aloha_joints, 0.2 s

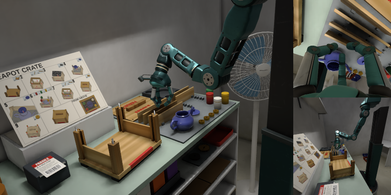R joints -8 18 96 43 -109 99, 464 124 121, 5 2 -100, 24 -97 -1, 26, tips 0 -21 152, 19 11 153, -18 10 153. Torso joints 817. Base. Camera -505 752 619, 81 -46 -37, -53 -84 -11
[-0.131, 0.314, 1.673, 0.758, -1.910, 1.734, 0.17, 0.000, -0.021, 0.152, 0.019, 0.011, 0.153, -0.018, 0.010, 0.153, 0.817, 0.000, 0.000, 0.000]

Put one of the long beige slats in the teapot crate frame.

[-0.055, 0.281, 1.690, 0.702, -1.770, 1.950, 0.17, 0.000, -0.021, 0.152, 0.018, 0.011, 0.153, -0.018, 0.010, 0.153, 0.817, 0.000, 0.000, 0.000]
